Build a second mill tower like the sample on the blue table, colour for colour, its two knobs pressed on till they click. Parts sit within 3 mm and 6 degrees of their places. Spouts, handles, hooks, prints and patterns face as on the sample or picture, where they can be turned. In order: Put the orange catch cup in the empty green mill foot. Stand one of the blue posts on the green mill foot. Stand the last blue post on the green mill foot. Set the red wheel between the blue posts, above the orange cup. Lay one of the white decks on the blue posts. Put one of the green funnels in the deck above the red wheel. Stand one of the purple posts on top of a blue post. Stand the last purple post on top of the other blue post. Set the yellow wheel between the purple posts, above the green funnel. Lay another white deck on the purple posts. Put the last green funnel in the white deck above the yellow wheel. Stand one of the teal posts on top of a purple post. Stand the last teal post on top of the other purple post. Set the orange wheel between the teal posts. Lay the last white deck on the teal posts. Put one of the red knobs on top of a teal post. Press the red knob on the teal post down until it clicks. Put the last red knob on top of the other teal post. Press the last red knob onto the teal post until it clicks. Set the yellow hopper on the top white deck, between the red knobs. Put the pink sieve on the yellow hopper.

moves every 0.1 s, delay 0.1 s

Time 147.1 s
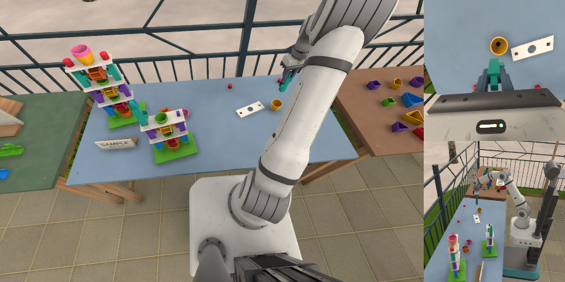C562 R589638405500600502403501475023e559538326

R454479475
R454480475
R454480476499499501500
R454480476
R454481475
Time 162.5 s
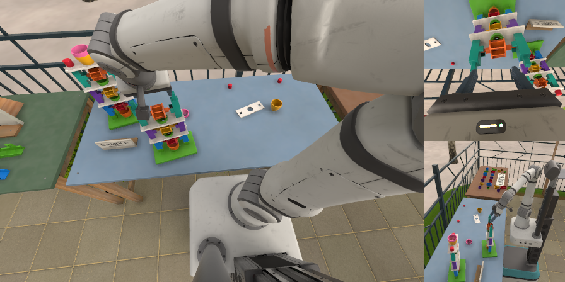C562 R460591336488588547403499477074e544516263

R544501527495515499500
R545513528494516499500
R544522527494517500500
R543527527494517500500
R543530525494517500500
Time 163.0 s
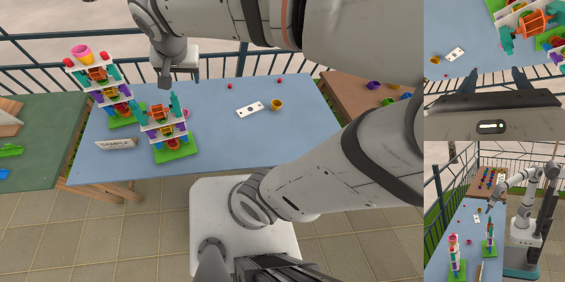C562 R481591350501592538400499505074e543516261

R542532525494516500500
R540533525495516501500
R540533524495517502500
R539533524495517502500
R539534524495517502500
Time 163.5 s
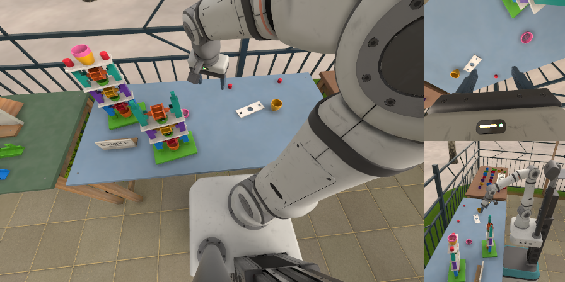C562 R503607363508596526406499534074e535516270

R539534524495516502500
R538534523495516502500
R538533523495516503500
R537534524496517503500
R537534523496516503500
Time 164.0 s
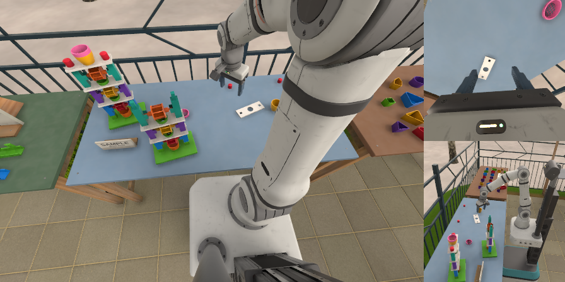C562 R523625375509599514420499560074e532518290

R536535523496516504500
R536535523496516504500
R535537522497516504500
R533539521497515504500
R531540520498514504500
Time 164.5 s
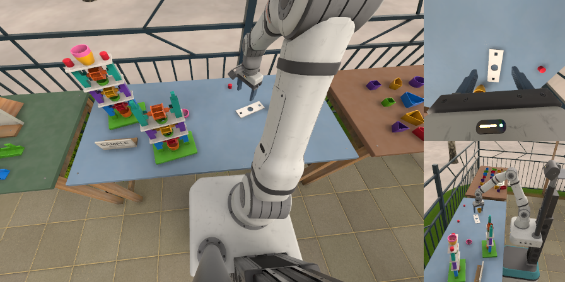C562 R542643388505600504441500581074e538527313

R527541518499510503500
R521540514499505502500
R513533509500502501500
R507523505
R502513501
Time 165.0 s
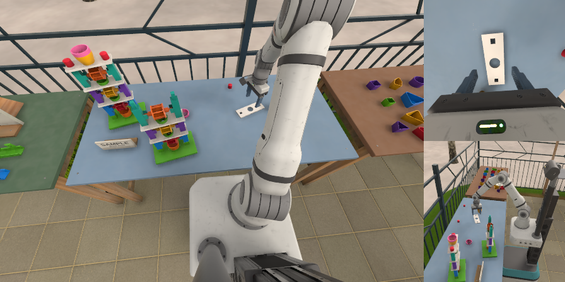C562 R554664396499600500455500589074e545539331

hold
hold
hold
hold
hold
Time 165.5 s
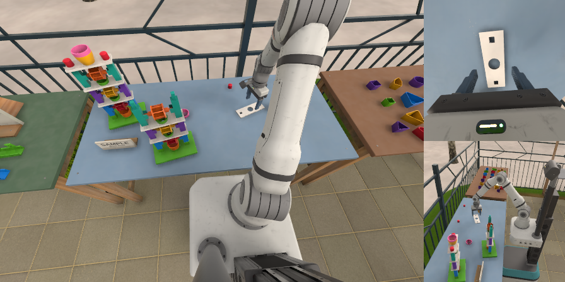C562 R555667397500600501455499589074e546541333

R500507500500500499500
R500516500
R500523500
R500525499
R500521499
R500515500500500500475
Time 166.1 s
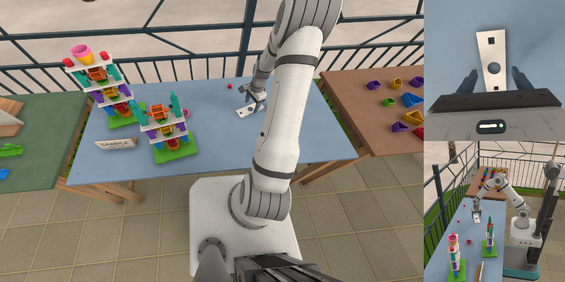C562 R555676397501600501455500589074e546545338

R500508500
R500504500
hold
hold
hold
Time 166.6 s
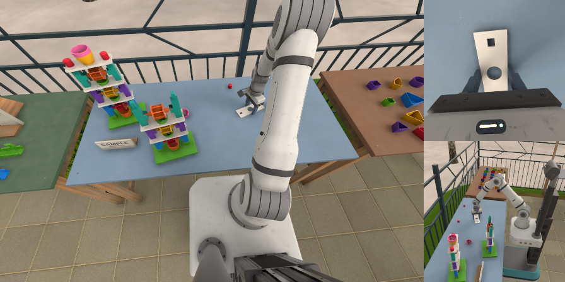C562 R555680397501600501455500589055e547548340

hold
R500500500500500500492
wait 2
R500491500
R499481500
R493468499
R484461497
R475456495500501500500
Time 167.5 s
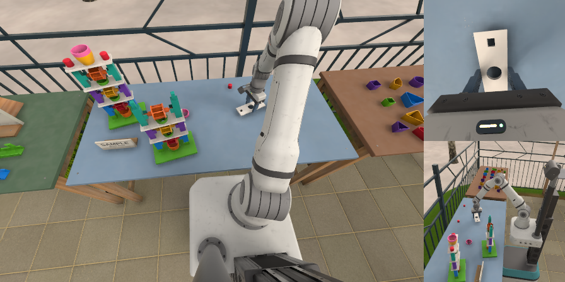C562 R554673396501600501455499589055e546544336

R468456493499502500500
R463458491499502500500
R460461490500502500500
R459463489
R459464489500502501500
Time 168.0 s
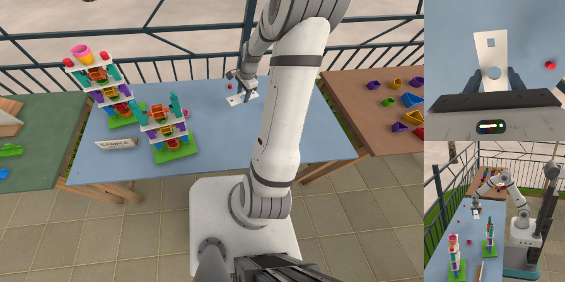C562 R537651392501600501457500590055e537532322

R458465488499502501500
R458465487499502500500
R457466485500502500500
R458466484500502501500
R458466483500502501500
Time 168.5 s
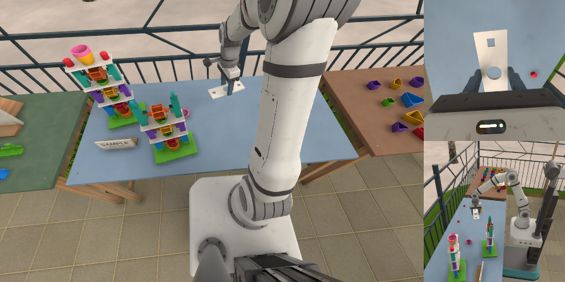C562 R515633386501600501460500592055e529524308

R459466483500502500500
R459467481500502500500
R460467479
R460467478499502501500
R460467477
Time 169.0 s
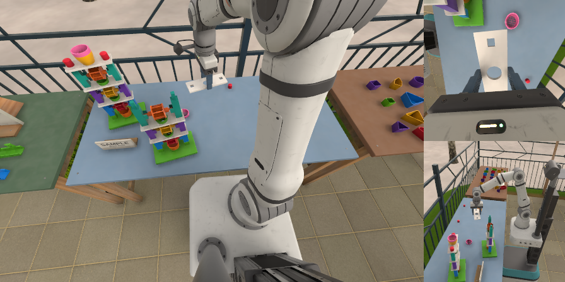C562 R493615376501600501463499593055e525520296

R461468477500502500500
R461468475500502500500
R462468474500502500500
R462469473500502501500
R462470472499502501500
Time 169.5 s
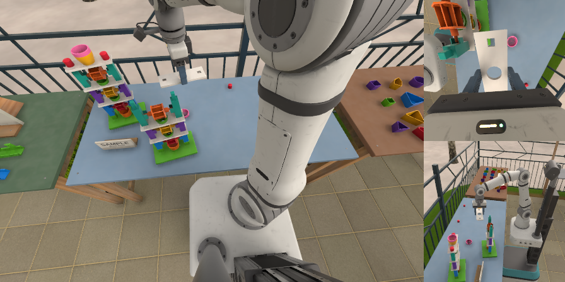C562 R473598363501600501467499594055e523518287

R463472471
R466477473
R471484476
R480495484500501500500
R489503491
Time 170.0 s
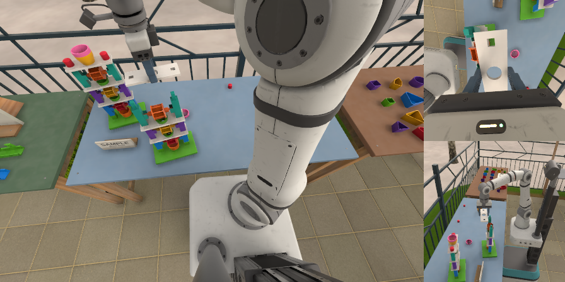C562 R455585348500600500469500595055e521518283

R496504497
hold
hold
R502503493
R505506485500499500500
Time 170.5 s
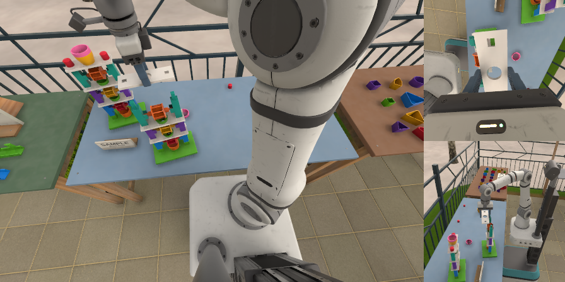C562 R452586346500600500469500595055e520518283

R507509477
R508512475
R506514481
R504514490
R501513497
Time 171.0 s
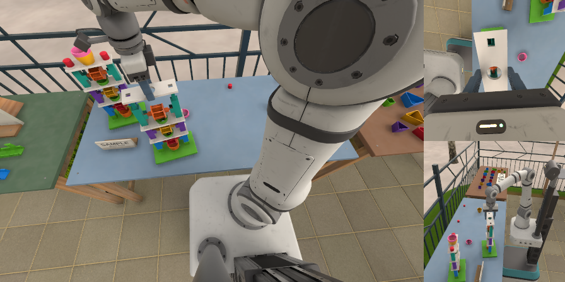C562 R455592336500600501468500595055e525517277

R500512499
R500511499
R500510500
R500510500
R500510500
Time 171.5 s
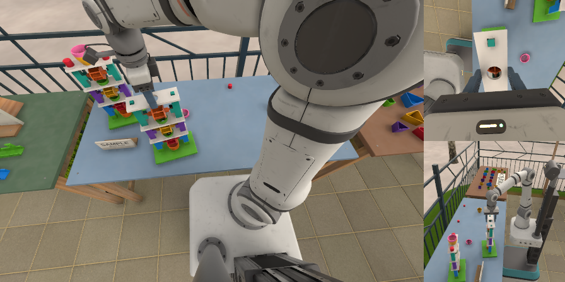C562 R455598335500600500469500595055e524517278

R501506500
hold
R500500500
hold
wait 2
R500500500500500500513
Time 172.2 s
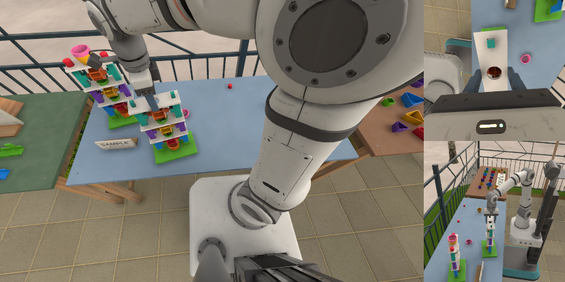C562 R455601335500600500469500595055e524517278

hold
hold
hold
R501495500
R501487501
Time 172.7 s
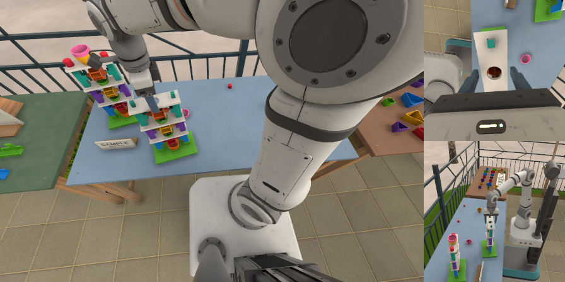C562 R455601335500600500469500595068e524517278

R506478505500499500476
R515472511
R526475519500497499500
R537485528501496499500
R543497533501494499500
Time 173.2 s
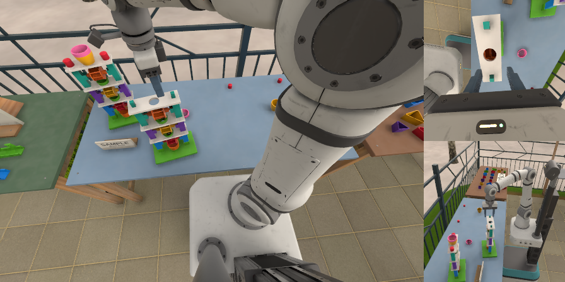C562 R463589341500600500466500594048e527516277

R546505534501493498500
R545511534501492498500
R544515534501492498500
R544518534501492498500
R544519533501492497500
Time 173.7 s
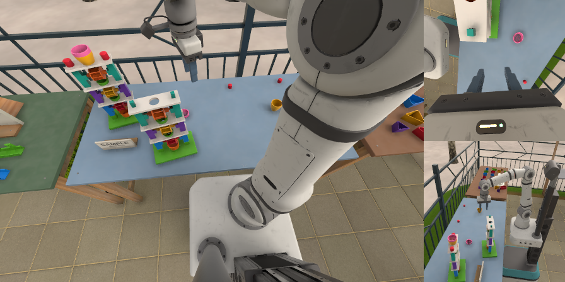C562 R486594359502600502454499589044e530516278

R543520533502492497500
R543521533502492498500
R543522533501493498500
R542523533501493498500
R542523533502492498500
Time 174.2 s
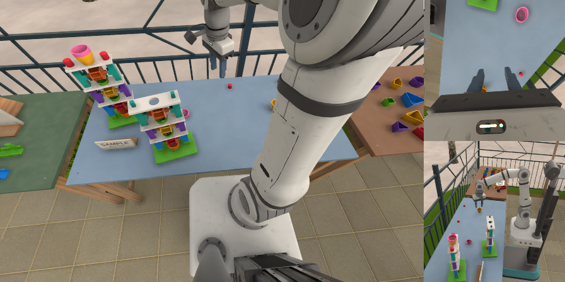C562 R509604376506600504442500582044e530518287

R542523533502492498500
R542523533502492498500
R542524533502492498500
R542523533502492498500
R541523533502492498500
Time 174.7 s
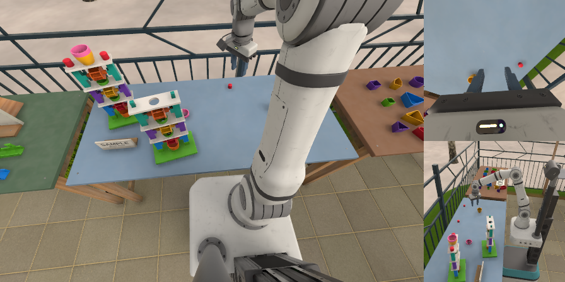C562 R531616393507599508431499572044e533522302

R541524533502492498500
R541524532502492499500
R542523532502492499500
R542523533502493498500
R541524533502493498500
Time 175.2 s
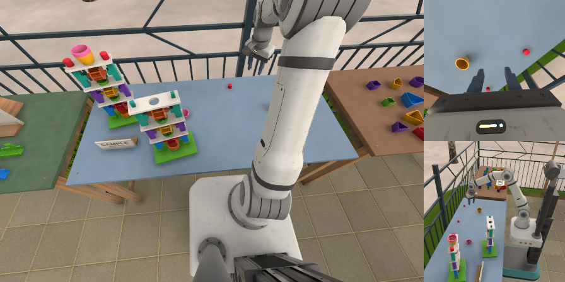C562 R553628411508599512421499562044e540529318

R541524532502492499500
R541524532502492499500
R541524532502492499500
R540524532502492499500
R541524532502493499500
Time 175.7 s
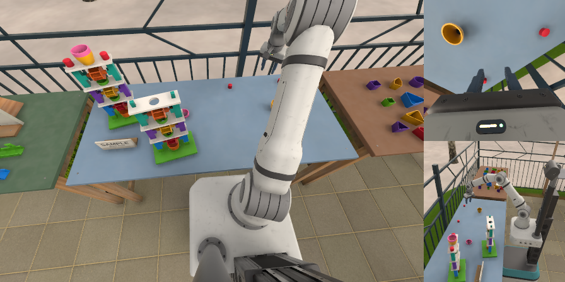C562 R574640428508598515414499550044e550543335

R541524532502493498500
R540525532502493498500
R539526532502493499500
R539528531502495500500
R537528528502497500500
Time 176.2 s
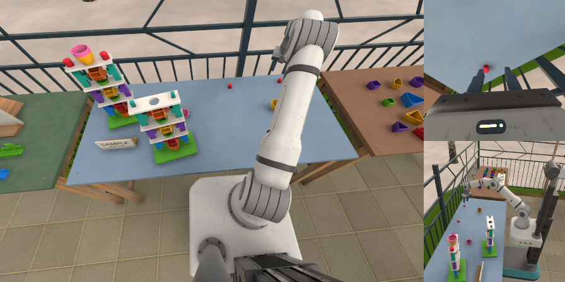C562 R595654444508598519408500539044e562563349

R532527525
R524523519501499499500
R514519511
R506511505
hold
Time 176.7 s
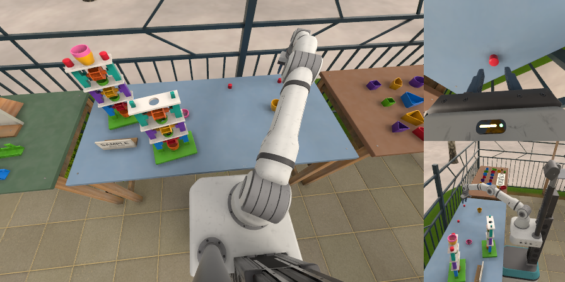C562 R608666454508598520407500537044e571588357

hold
R500500500
hold
hold
R500506500
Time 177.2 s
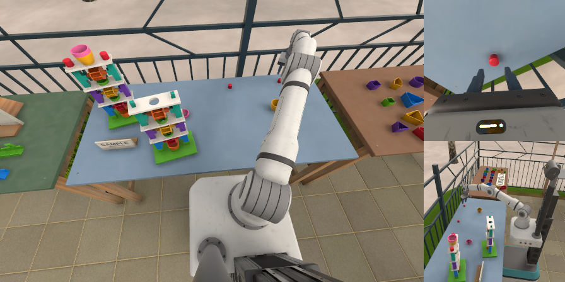C562 R608666455508598520407500537044e571589358

R500513500500501500500
R499521499
R499523500
R500521500
R500517500500500500471
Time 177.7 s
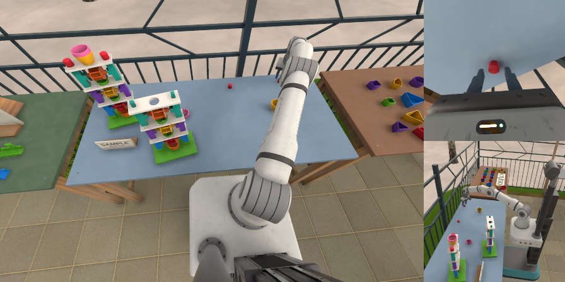C562 R608675455508598520407500537044e571593359

R500509500
R500504500
hold
hold
R500500499
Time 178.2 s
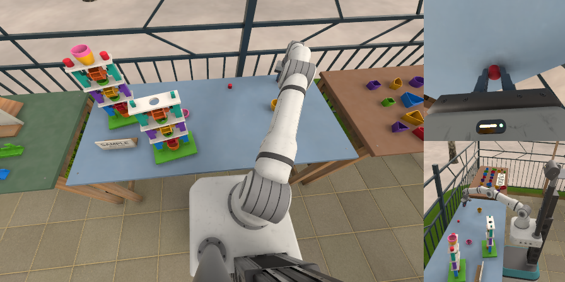C562 R608679455508598520407500537025e572596359

hold
hold
hold
R500491500
R498481499
R489469494
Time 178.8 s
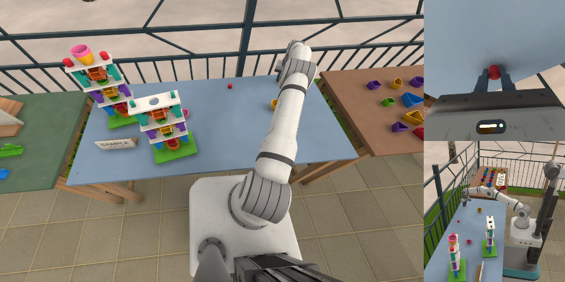C562 R608677454508598520407500537024e571595359

R478463489500499500500
R467461483499498500500
R461464479499497500500
R458468477500496500500
R456470475500496500500
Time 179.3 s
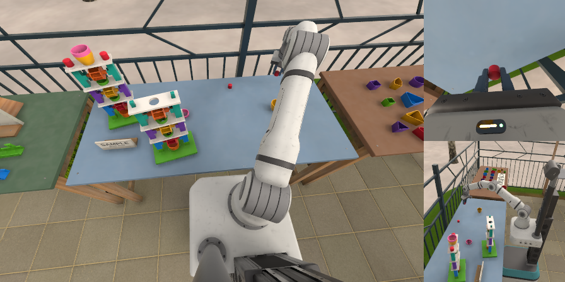C562 R593659447508598520406500534024e564571353

R455472474499496501500
R455474474499496501500
R455475474499496500500
R455475474500495500500
R454476473500495500500
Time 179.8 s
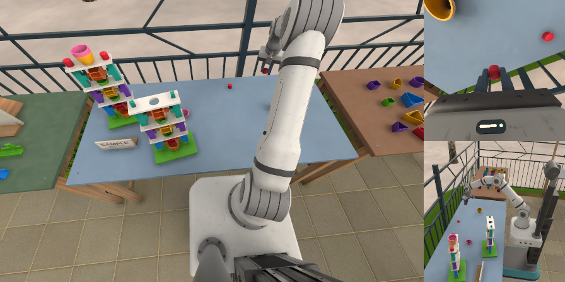C562 R570645433506598521404500527024e552549340

R454477473500496501500
R454477472499496501500
R455477472499495501500
R455478471499495500500
R455478471500496500500
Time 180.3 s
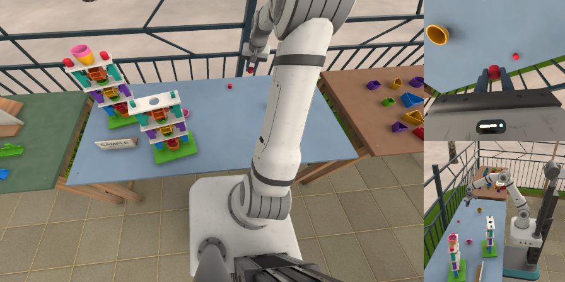C562 R546633419504598521402500519024e540534325

R455478470500496500500
R456478469499495501500
R456478469499495501500
R456478470500496500500
R456478469500496500500
